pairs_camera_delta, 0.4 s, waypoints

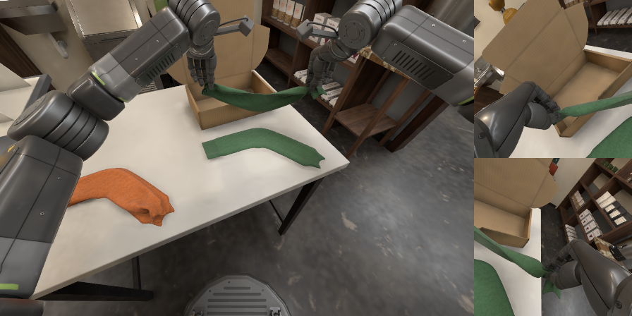R 221 -217 539, 0 59 81, 4 -81 59, 0, tips 14 35 125, 22 50 125, 5 50 126, -12 47 122, -28 49 110. L -81 -231 551, -1 59 81, 17 80 -58, 0, tips 15 -37 125, 22 -52 126, 3 -51 126, -13 -47 122, -28 -49 109. Base. Head 0 43. Camera 424, 0 -62 -78

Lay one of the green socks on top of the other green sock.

R: position x=-3 y=+144 z=+9 rotation rx=+0.0 ry=-0.1 rz=-0.2 thumb thumb_x=+5 thumb_y=+35 thumb_z=-17 index index_x=-3 index_y=-20 index_z=-10 middle middle_x=+0 middle_y=-10 middle_z=-5 | L: position x=+3 y=+143 z=+10 rotation rx=+0.3 ry=-0.2 rz=-0.5 thumb thumb_x=+4 thumb_y=-35 thumb_z=-17 index index_x=-3 index_y=+22 index_z=-10 middle middle_x=+1 middle_y=+10 middle_z=-5 ring ring_x=+0 ring_y=+0 ring_z=+0 little little_x=+0 little_y=+0 little_z=+0 | base forward=+0 left=+0 turn_left=+0.0
